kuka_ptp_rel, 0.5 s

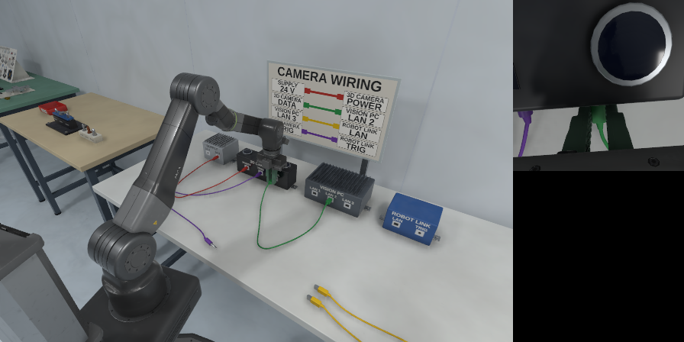R joints 12 54 64 0 63 3, 647 -195 48, 0 0 -100, -27 -96 0, 14. Torso joints 455. Base. Camera -287 -492 727, 78 30 -54, 35 -94 -2

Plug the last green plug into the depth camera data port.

PTP_REL {A1 0.09, A2 1.59, A3 -3.06, A4 -0.01, A5 1.53, A6 -0.09}
GRIP(4.5)
